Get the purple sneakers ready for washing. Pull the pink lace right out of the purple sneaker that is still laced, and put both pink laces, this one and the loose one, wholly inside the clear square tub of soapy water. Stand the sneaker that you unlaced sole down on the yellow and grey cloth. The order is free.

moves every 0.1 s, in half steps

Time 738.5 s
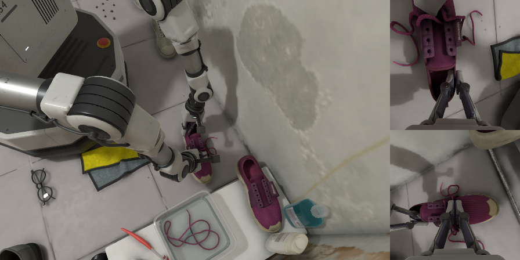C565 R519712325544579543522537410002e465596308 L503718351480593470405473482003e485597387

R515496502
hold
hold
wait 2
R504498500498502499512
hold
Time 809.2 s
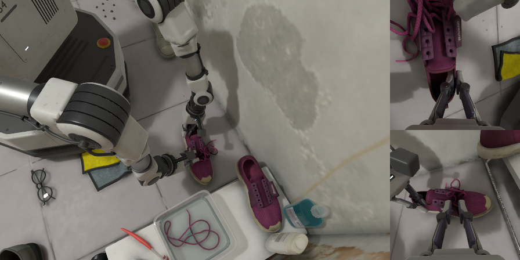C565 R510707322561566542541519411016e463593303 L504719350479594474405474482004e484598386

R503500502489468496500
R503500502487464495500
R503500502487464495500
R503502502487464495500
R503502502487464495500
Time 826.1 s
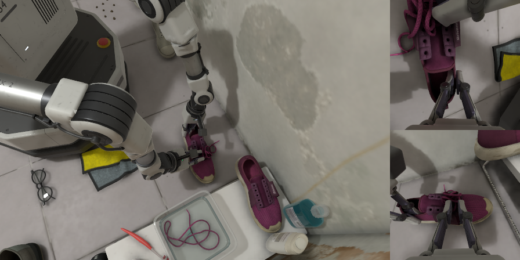C565 R515713325569562536533517407014e465601308 L504719350478594473406473480004e484599387

R503504502498502499493
R504504500498502499495 L496502500
hold
L496502500
hold
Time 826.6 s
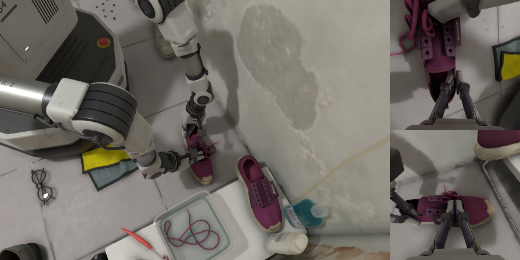C565 R515713325570562535533516407002e465601308 L504719350479594473406473481004e484599386

R500500500
hold
hold
hold
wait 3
R496484495
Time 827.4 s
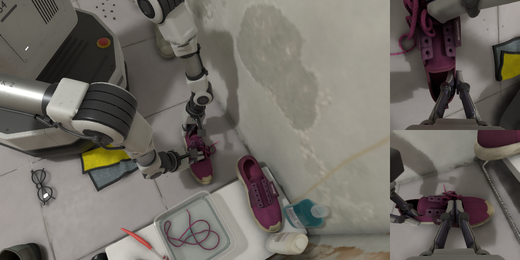C565 R515713325570562535533516407002e465601308 L503719350479594474405474481004e484599386

R492470491
R492474493
hold
R498498499
hold
hold
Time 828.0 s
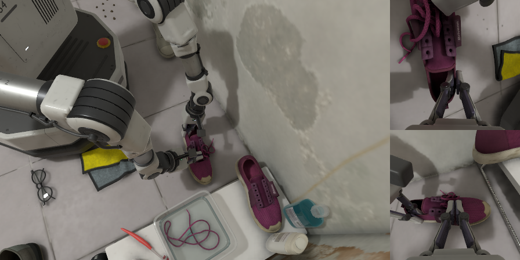C565 R514709324570562535532516407002e464597308 L503719350479594474405474482004e484599386

hold
R498480495
R496466491
R498472492
R499490497
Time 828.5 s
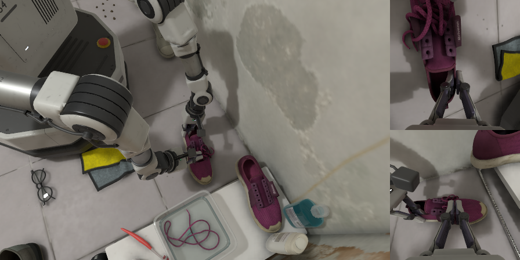C565 R514705322570562535532516407002e464593307 L503719350479594474405474482004e484599386

hold
hold
hold
R502484497
R502472492
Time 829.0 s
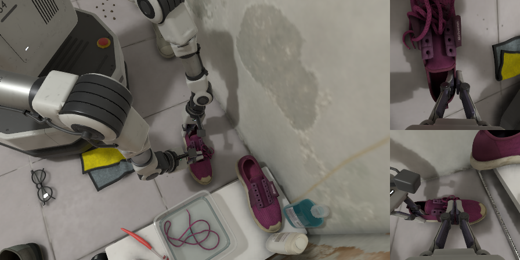C565 R514703322570562535532516407002e464592306 L503719350479594474405474482004e484599386

R502470492
R502476492
R502486497
hold
R500498500
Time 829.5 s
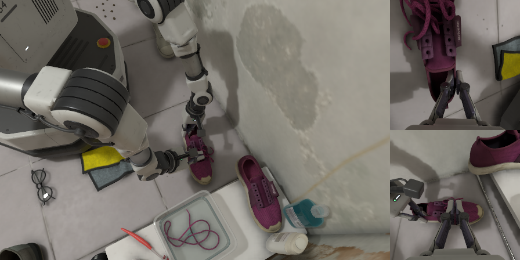C565 R514699320570562535532516407002e463587306 L503719350479594474405474482004e484599386

hold
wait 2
R502484497
R504472493
R505468491
R505474491
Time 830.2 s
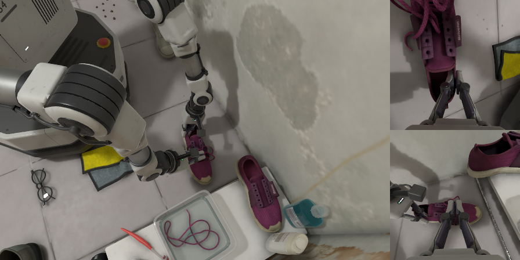C565 R515695319570562535532516407002e463583305 L503719350479594474405474482004e484599386

R503484495
hold
hold
hold
R504486497
R506474494
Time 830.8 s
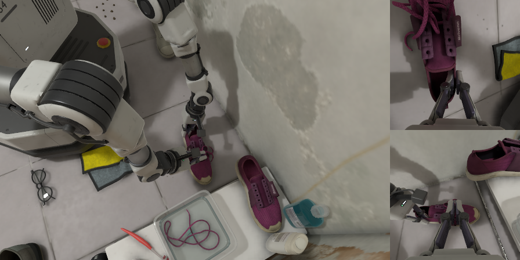C565 R516691318570562535532516407002e462581304 L503719350479594474405474482004e484599386

R507470492
R506476494
R504484497
hold
hold
hold
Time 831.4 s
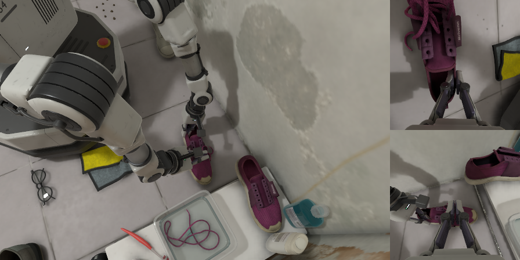C565 R517687317570562535532516407002e461577304 L503719350479594474405474482004e484599386

R505486496
R511474492
R508476493
hold
R500498500
hold
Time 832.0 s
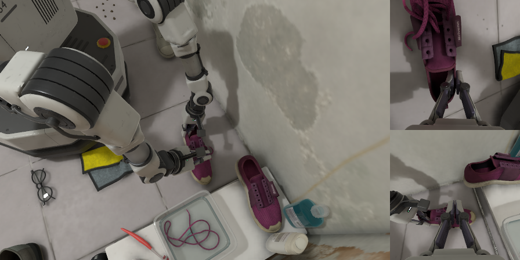C565 R519684316570562535533516407002e460574304 L503719350479594474405474482004e484599386

hold
R504488497
R507480495
R507482495
hold
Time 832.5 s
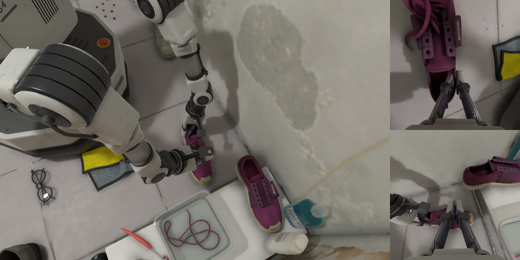C565 R520682315570562535532516407002e459572303 L503719350479594474405474482004e484599386

hold
hold
hold
R501490498
R505484496
R505486496
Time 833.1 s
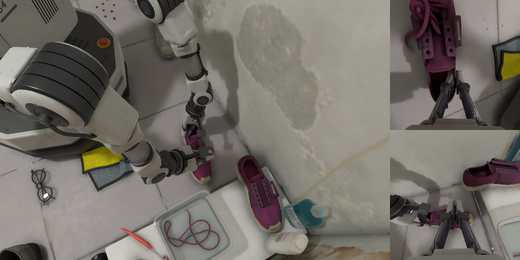C565 R520680315570562535533516407002e459571303 L503719350479594474405474482004e484599386

R503494499
hold
hold
hold
R476512498502498501500
R451528493504498505500
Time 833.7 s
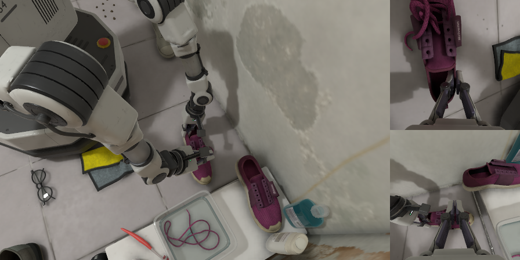C565 R519680314569563536533517407002e459571302 L503719350479594474405474482004e484599386

R436538491505498507500
R430542493504498509500
R434544495502498508500
R439546498503500506500
R447546500502500505500
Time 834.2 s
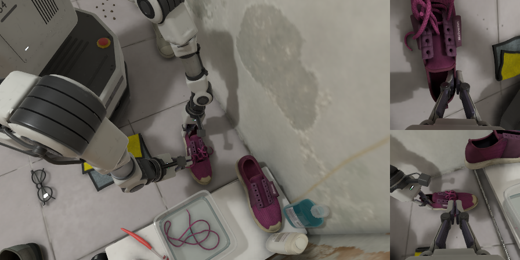C565 R503691313565565539533522408002e458577294 L503719350479594474405474482004e484599386

R455548502
R463550504
R465550505
R468546505
R472540505
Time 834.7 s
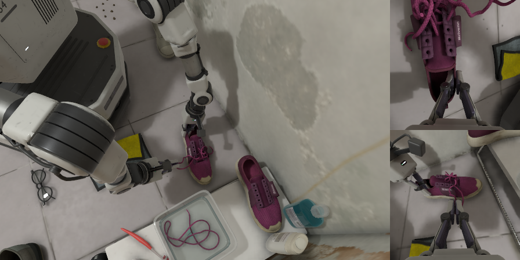C565 R492704313564566539532523408002e459589290 L503719350479594474405474482004e484599386

R485524503
R495508502
hold
hold
hold
R500498500500500500518
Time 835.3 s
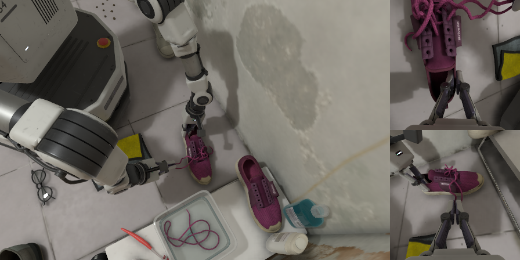C565 R490708314564566539532523408003e459593290 L503719350479594474405474482004e484599386

hold
hold
hold
hold
hold
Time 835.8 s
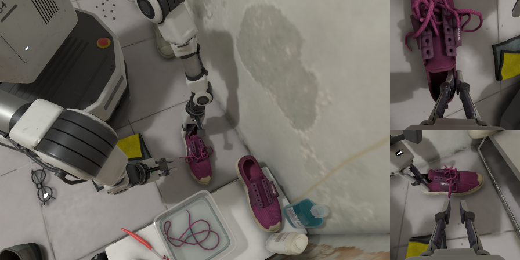C565 R490708314564566539532523408020e459593290 L503719350479594474405474482004e484599386

hold
hold
R514478503
R529464505
R546472517
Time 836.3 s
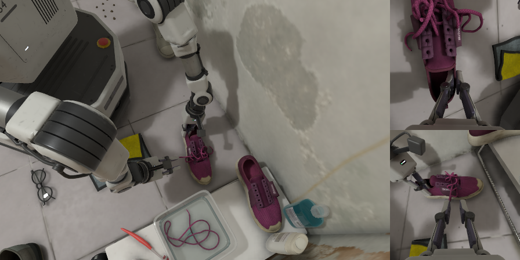C565 R493704314564566539532523408020e459589292 L503719350479594474405474482004e484599386

R554492526
R552504529
R544508525
R523504515
R508500507
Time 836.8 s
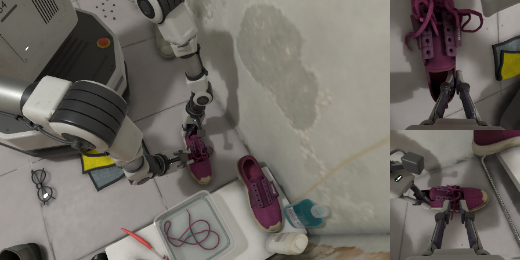C565 R505704320564566539532523408020e463590301 L503719350479594474405474482004e484599386

hold
hold
hold
R493514505
R488528514
R490534517
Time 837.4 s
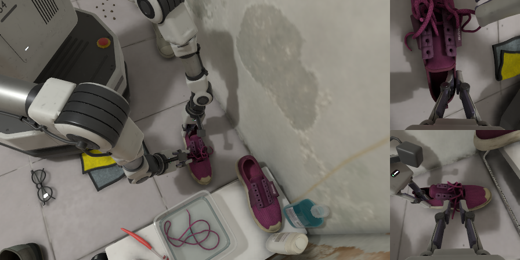C565 R503708322564566539532523408020e463593302 L503719350479594474405474482004e484599386

R495528513
R498518508
hold
hold
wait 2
R500498500500500500480
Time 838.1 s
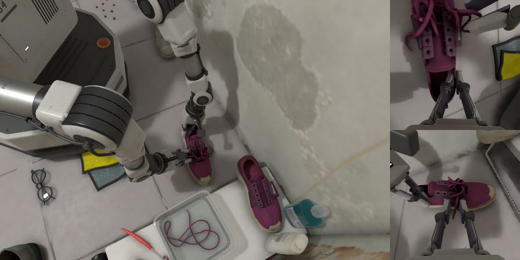C565 R503712323564566539532523408020e464597304 L503719350479594474405474482004e484599386

hold
hold
hold
hold
hold
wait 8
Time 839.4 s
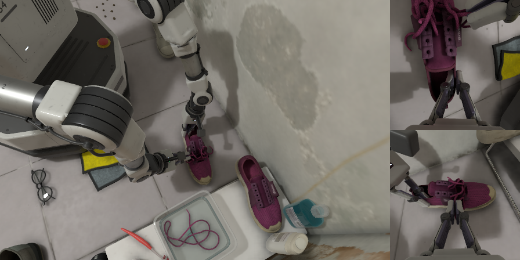C565 R503712323564566539532523408002e464597304 L503719350479594474405474482004e484599386

R512482495
R523468492
R528462491
R523468492
R515478494
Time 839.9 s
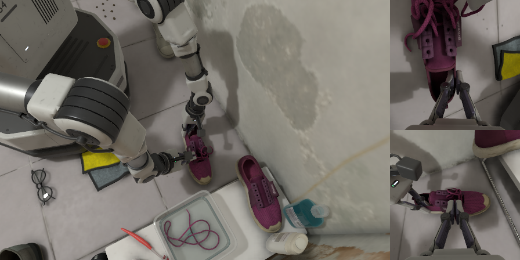C565 R508705322564566539532523408002e463591304 L503719350479594474405474482004e484599386

hold
hold
hold
R506486497
R514474492
R517470491
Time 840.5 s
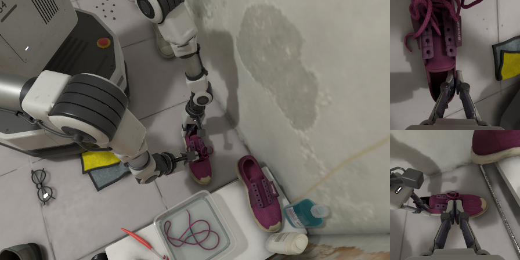C565 R510701320564566539532523408002e463588303 L503719350479594474405474482004e484599386

R515476494
R509486496
R503494499
hold
hold
R503480495
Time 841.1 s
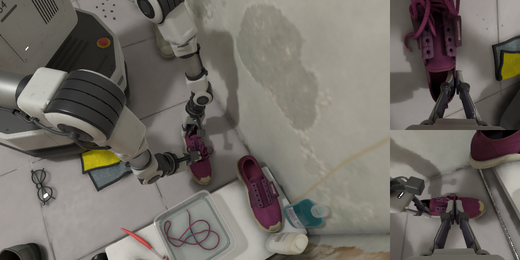C565 R512699320564566539532523408002e462585303 L503719350479594474405474482004e484598386

R506464490
R506470490
hold
R500498500
hold
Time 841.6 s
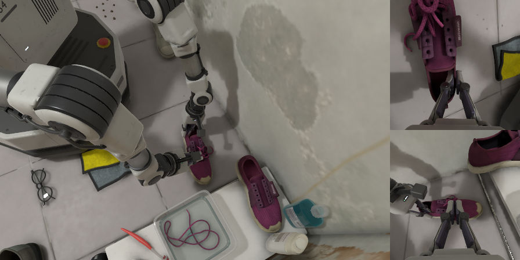C565 R513694318564566539532523408002e461581302 L503719350479594474405474482004e484599386

hold
R500498500
R501496498
R501482494
R501470489
R502476492
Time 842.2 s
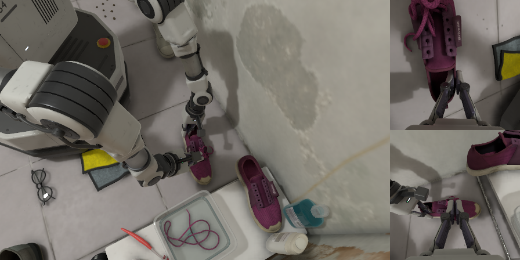C565 R513690317564566539532523408002e461578301 L503719350479594474405474482004e484599386

R501490498
hold
hold
hold
hold
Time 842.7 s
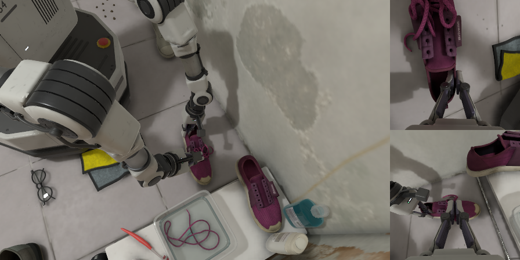C565 R513690317564566539532523408002e460577301 L503719350479594474405474482004e484599386

hold
hold
hold
R501482494
R501470489
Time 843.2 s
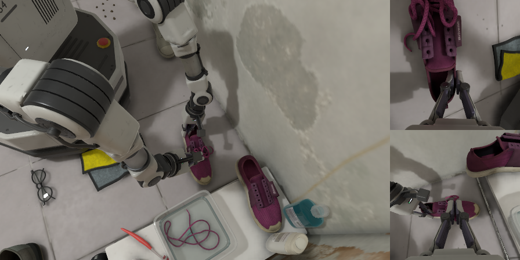C565 R514688316564566539532523408002e460576301 L503719350479594474405474482004e484598386

R500474491
hold
hold
hold
hold
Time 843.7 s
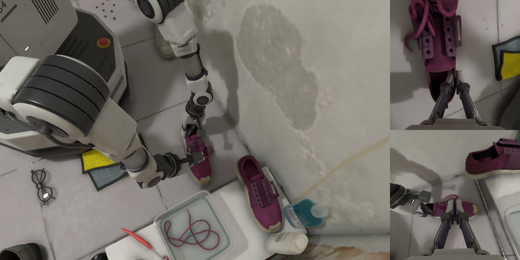C565 R514686315564566539532523408002e459574300 L503719350479594474405474482004e484599386

hold
hold
R501482494
R502466488
R503470490
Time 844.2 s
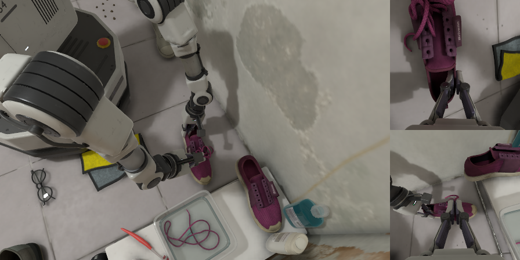C565 R514682313564566539532523408002e458571299 L503719350479594474405474482004e484599386

hold
hold
R500498500
hold
hold
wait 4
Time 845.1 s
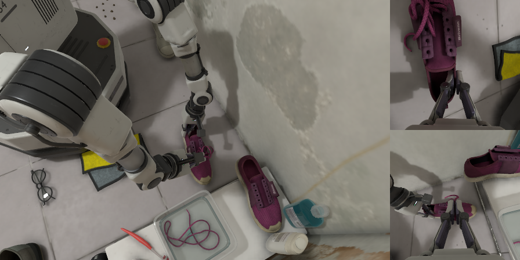C565 R514681313564566539532523408002e457570299 L503719350479594474405474482004e484599386

R500486496
R502472492
R503468490
R502474492
R500484496
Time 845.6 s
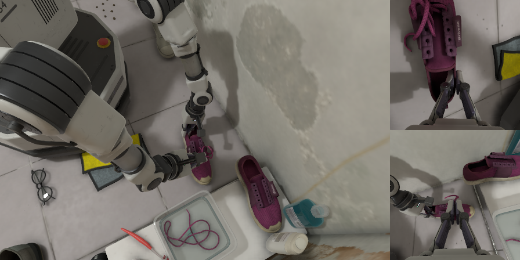C565 R515676311564566539532523408002e455565298 L503719350479594474405474482004e484599386

hold
hold
hold
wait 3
R473508503503498502500
R443520507506496506500
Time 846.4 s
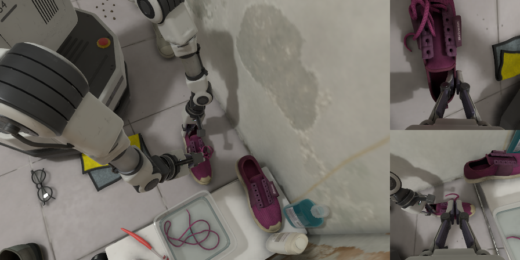C565 R511677311563566540533524409002e455565297 L503719350479594474405474482004e484599386

R416530510509494508500
R404536512512492511500
R404542515512492511500
R411548519510494510500
R420556524
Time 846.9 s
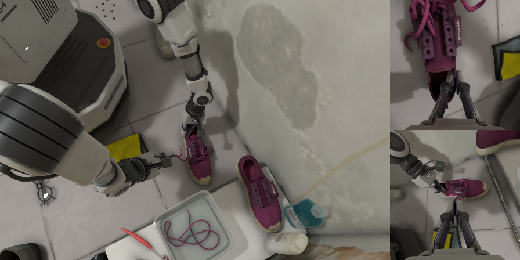C565 R488688315556567549535535413002e453571286 L503719350479594474405474482004e484599386

R432560526
R443564528
R447568530
R447568530
R448566528
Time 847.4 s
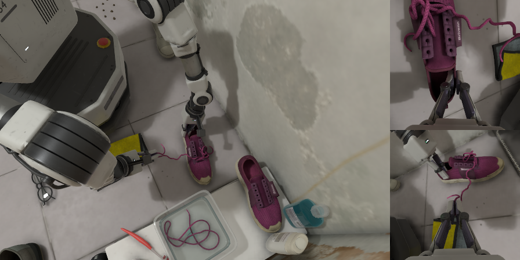C565 R473705322555567550535536413002e457589287 L503719350479594474405474482004e484599386

R456556526
R466542520
R482520508
R494506503
hold
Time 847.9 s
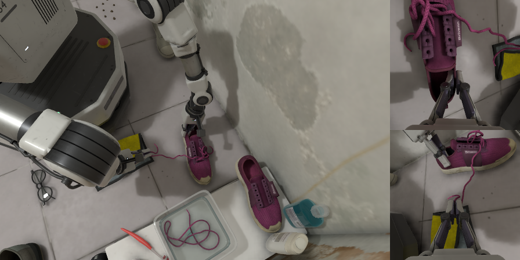C565 R467712326555567550535536413002e458601289 L503719350479594474405474482004e484599386

hold
hold
hold
R500498500500500500516
hold
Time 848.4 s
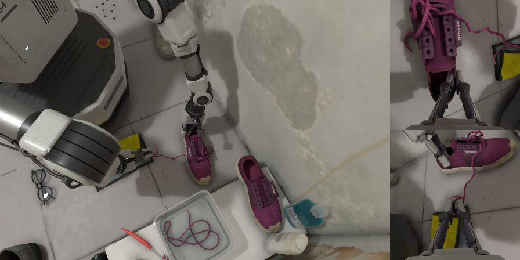C565 R467712326555567550535536413017e459601289 L503719350479594474405474482004e484599386

hold
hold
hold
hold
hold
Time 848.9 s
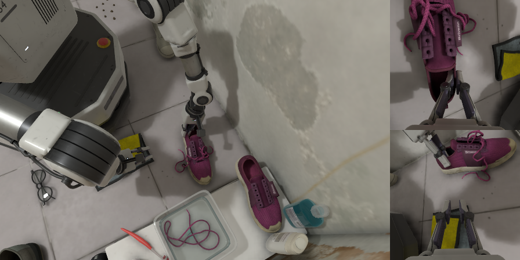C565 R467712326555567550535536413019e459601289 L503719350479594474405474482004e484599386

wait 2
R501496498
R517482487500504500500
R535466474501506503500
R556456465501508503500
R571456464499510502500
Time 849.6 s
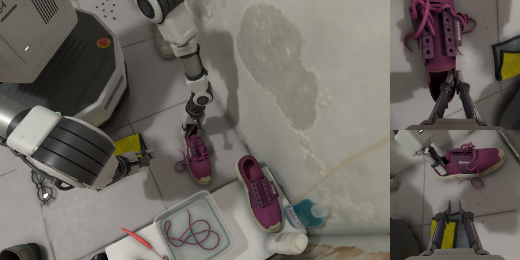C565 R474707321556567548531537412019e457593287 L503719350479594474405474482004e484599386

R585470472
R591488480
R593500486
R590504491
R577508498
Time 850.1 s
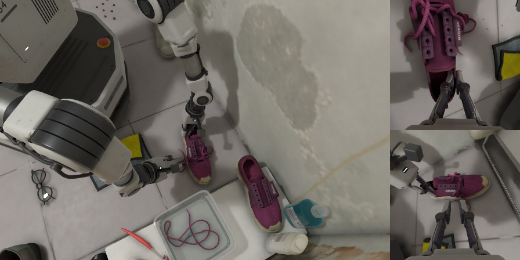C565 R497704316557568546529537411019e459588292 L503719350479594474405474482004e484599386

R564514504
R555516508
R544514511
R524510507
R508504502
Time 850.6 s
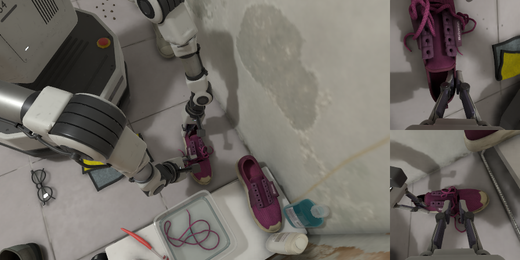C565 R510707317557568546529536411019e462594298 L503719350479594474405474482004e484598386

hold
R499498502
hold
R505502503500500500496
R518510508
R528518511
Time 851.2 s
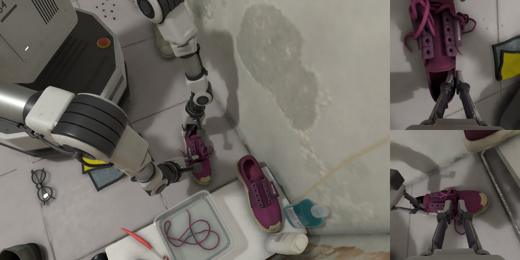C565 R512709318557568546528536411015e462595299 L503719350479594474405474482004e484599386

R528520511
R522518510
R512518511
R505514507
hold
